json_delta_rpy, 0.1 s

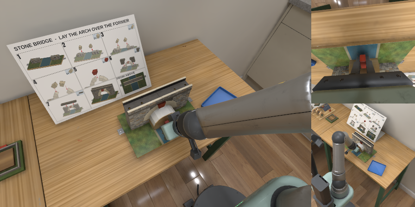R 460 191 36, 46 0 -89, 0 100 0, 15. Camera 247 386 598, 48 -29 -82, -48 -88 3

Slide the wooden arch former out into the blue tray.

{"arm": {"position": {"x": -5.0, "y": 0.3, "z": 0.4}, "grip": 0.00}}
